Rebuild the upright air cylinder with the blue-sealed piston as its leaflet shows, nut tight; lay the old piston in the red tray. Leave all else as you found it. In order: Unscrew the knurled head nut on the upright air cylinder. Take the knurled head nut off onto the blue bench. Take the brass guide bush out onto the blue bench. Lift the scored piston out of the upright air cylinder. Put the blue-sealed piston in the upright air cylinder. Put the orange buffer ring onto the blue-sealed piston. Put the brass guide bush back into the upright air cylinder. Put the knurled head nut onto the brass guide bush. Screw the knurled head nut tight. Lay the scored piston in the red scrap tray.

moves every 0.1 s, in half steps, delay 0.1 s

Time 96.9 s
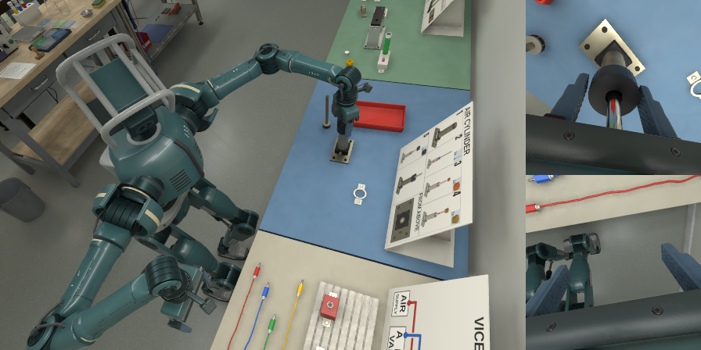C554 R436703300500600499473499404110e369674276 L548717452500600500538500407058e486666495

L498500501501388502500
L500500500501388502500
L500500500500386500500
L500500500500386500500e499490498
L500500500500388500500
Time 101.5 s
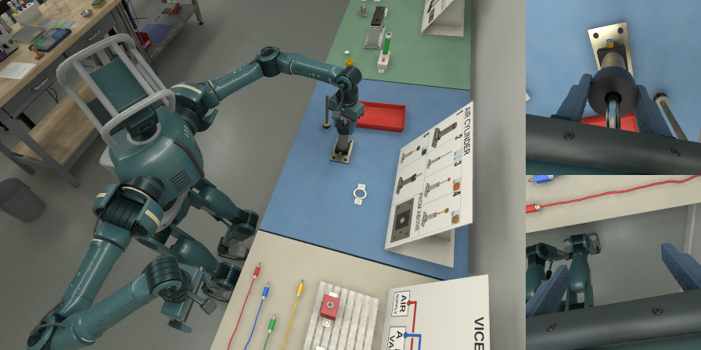C554 R436703300500600499473499404110e369674277 L548717452500600501435499576051e487669495

L498500501499614498500
L498500501500612500500
L498500501498604501510
L500500500498568501507
L500500500500526500500
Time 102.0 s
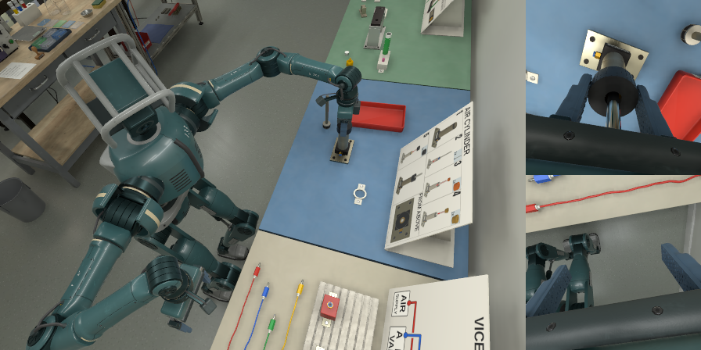C554 R436703300500600499473499404110e369674277 L547717452500600500530500595056e487669495

hold
L500500500500492500500
L500500500500454500500
L500500500500412500500
L500500500500390500500
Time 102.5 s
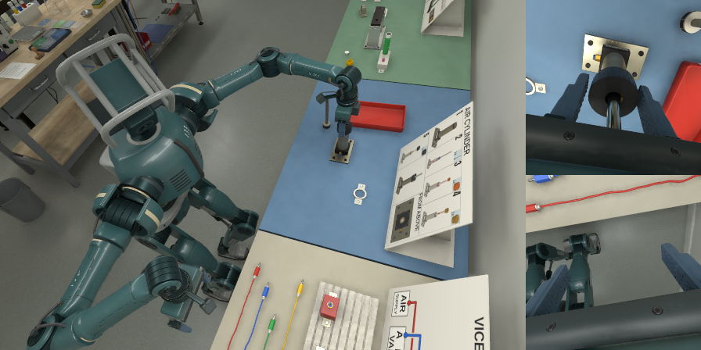C554 R436703300500600499473499404110e369674276 L547717452500600500529500596058e487669495

L500500500500388500500
L500500500500388500500e498490501
L500500500500388500500
L500500500500386500500
L500500500498386501500
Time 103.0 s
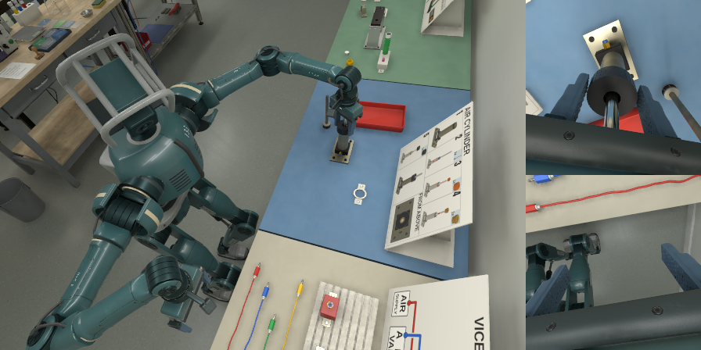C554 R436703300500600499473499404110e369674276 L547717452500600500434500575058e486668495

L500500500498388501500
L500500500500388500500
L500500500501388502500
L500500500501386502500e497492499
L500500500500386500500
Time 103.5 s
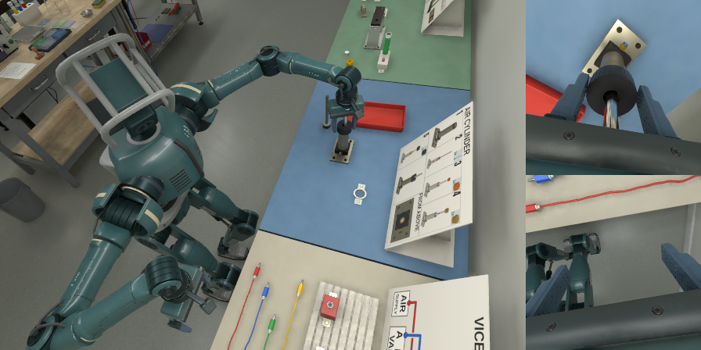C554 R436703300500600499473499404110e369674276 L547717452500600500402500481058e486668495

L500498500500388500500
L500500500500388500500
L500500500500388500500
L500500500500388500500
L500500500500386500500e499490498
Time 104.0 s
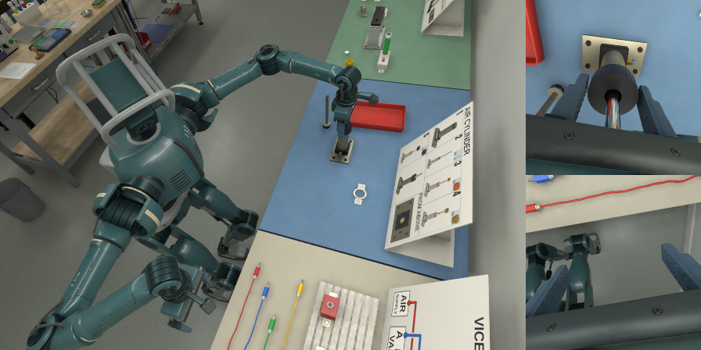C554 R436703300500600499473499404110e369674276 L547717452500600500466500406058e486667495

L500500500500386500500
L500500500500388500500
L500500500498388501500
L500500500498388501500
L500500500501386502500
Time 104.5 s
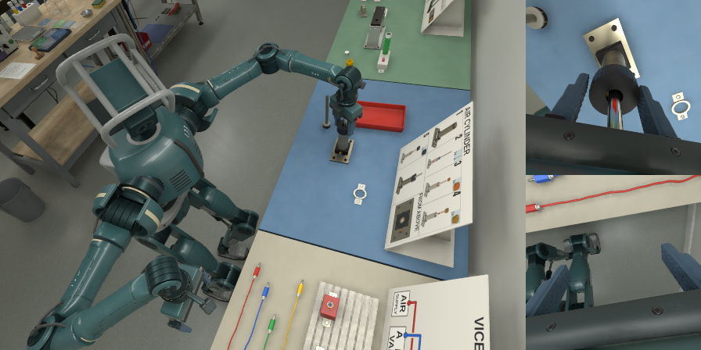C554 R436703300500600499473499404110e369674277 L548717452500600500564500423058e486665495

L500500500501386502500
L500500500500388500500e499490498
L500500500500388500500
L500500500500388500500
L500500500501394502500
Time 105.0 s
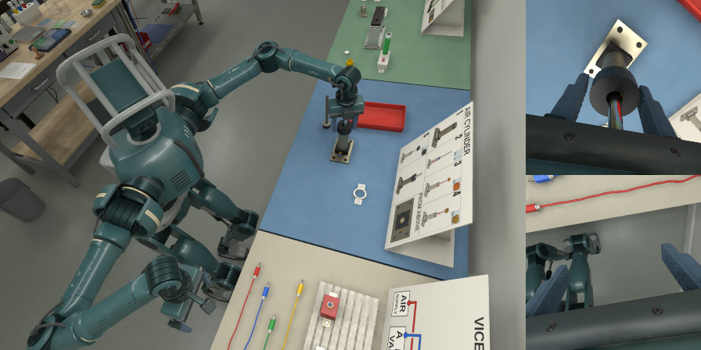C554 R436703300500600499473499404110e369675276 L548717452500600500599500516058e486664495

L500500500500434500500
L500500500500476500500
hold
L500500500500500500460
L500500500500500500460
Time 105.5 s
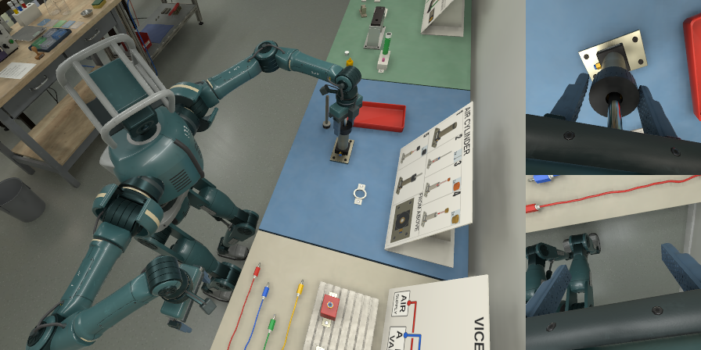C554 R436703300500600499473499404110e369675276 L547717452500600500579500562058e486663494

L500500500500500500460
L497500499498500501490
L497500499498500501490
L497500499500500500490
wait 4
L497500499500546500500
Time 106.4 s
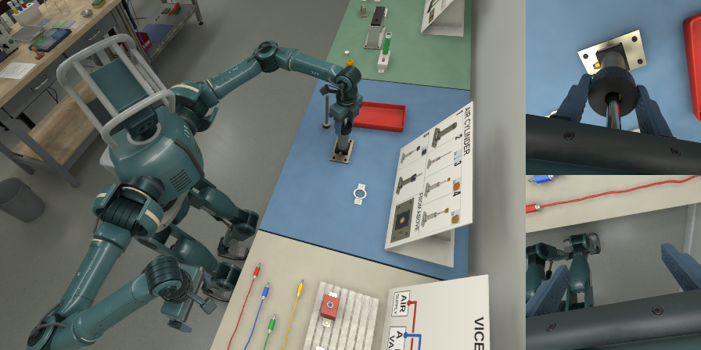C554 R436703300500600499473499404110e369675276 L548717452500600500578499562051e486663495

L497500499500592500500
L497500499500614500500
L497500499500614500500e500500500
L497500497500614500500
L497500497500616500500
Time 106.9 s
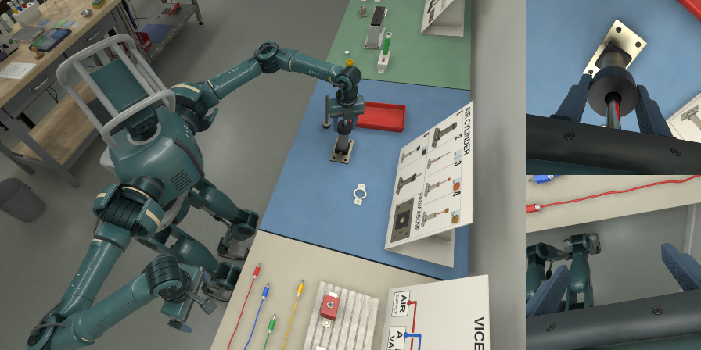C554 R436703300500600499473499404110e369674276 L548718452500600500600500494051e486664495

L497500497500616500500
L495500498500616500500
L495500498499614498500
L496500499499614498500
L496500499499616498500
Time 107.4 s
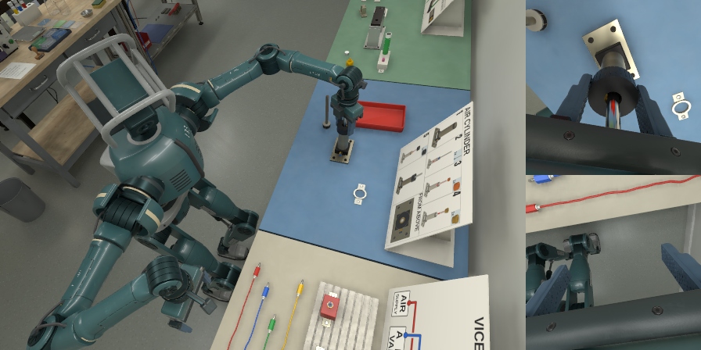C554 R436703300500600499473499404110e369674277 L548718452500600500546500411051e486666494

L496500499499616498500e501498502
L496500499500614500500
L496500499500614500500
L496500499500616500500
L496500501500616500500
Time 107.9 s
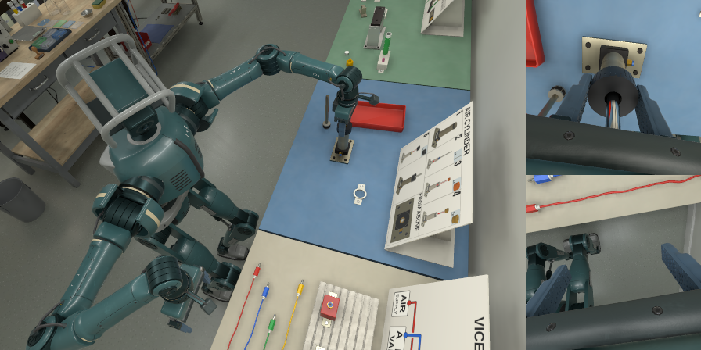C554 R436703300500600499473499404110e369674276 L548718452500600500447500415051e486667494

L496500501500614500500
L496500501500614500500
L496500501499614498500
L496500501499614498500e498498505
L496500501499616498500
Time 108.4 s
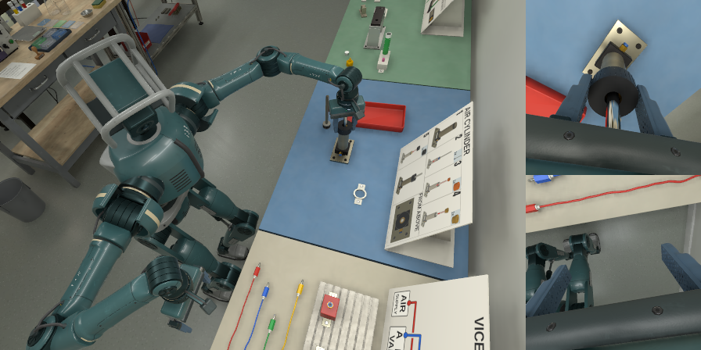C554 R436703300500600499473499404110e369674276 L548718452500600500400500503051e487668495

L498500501499616498500
L498500501499614498500
L498500501499614498500
L498500501499614498500
L498500501499614498500
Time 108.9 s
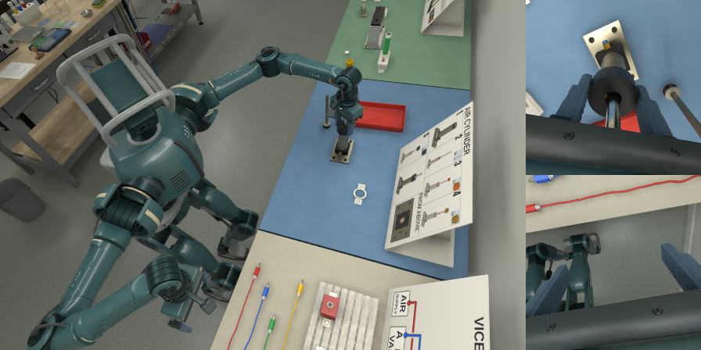C554 R436703300500600499473499404110e369675276 L548718452500600501452499588051e487669495

L498500501499614498500
L498500501498606501510e499500503
L498498501498568501507
L500498500
L500500500499506498500
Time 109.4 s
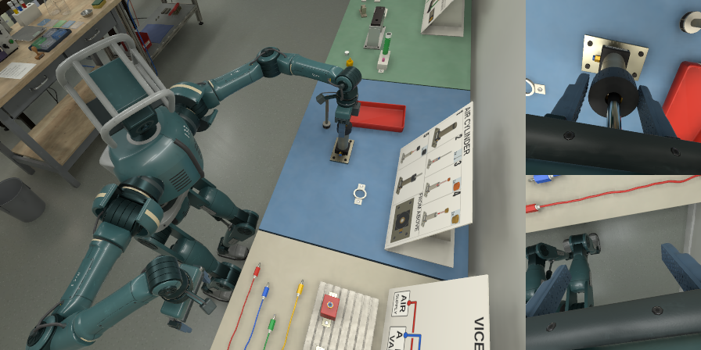C554 R436703300500600499473499404110e369674276 L547718452500600500539500592058e487669495

L500500500500494500500
L500500500500454500500
L502500499500412500500
L500500500500392500500
L500500500500388500500
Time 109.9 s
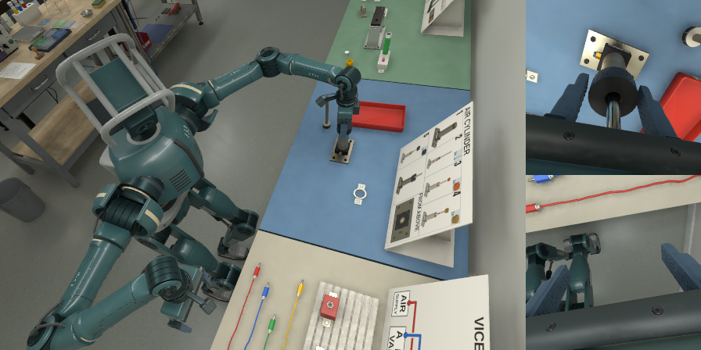C554 R436703300500600499473499404110e369674276 L548718452500600500510500600058e486669495

L500500500498386501500e500494500
L500500500498386501500
L500500500501388502500
L500500500501388502500
L500500500500386500500
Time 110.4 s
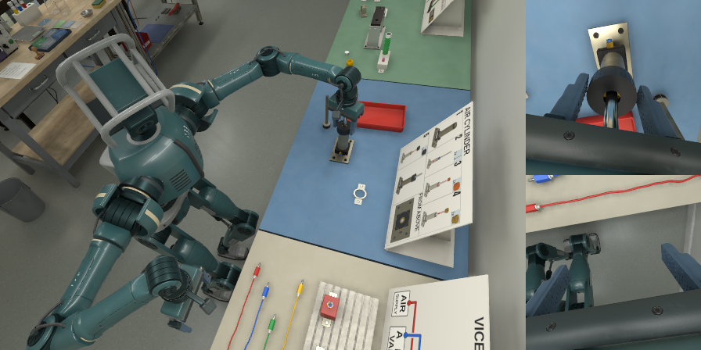C554 R436703300500600499473499404110e369674276 L547718452500600500420500559058e486669495

L500500500500386500500e498492501
L500500500500388500500
L500500500500388500500
L500500500500388500500
L500500500500388500500
